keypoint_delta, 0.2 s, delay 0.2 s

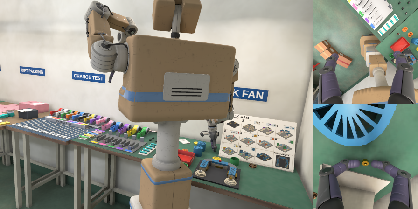R 437 559 1401, 17 99 -1, 6 0 100, 23, tips 0 -20 129, 0 19 130. L -184 100 1211, 0 100 0, 93 0 37, 126, tips 0 75 146, 0 -74 147. Base. Camera 558, 1 18 98, 100 -7 0

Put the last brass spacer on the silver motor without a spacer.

R500502500500499509499499489t500505501i500495501 L500500500 B500500500
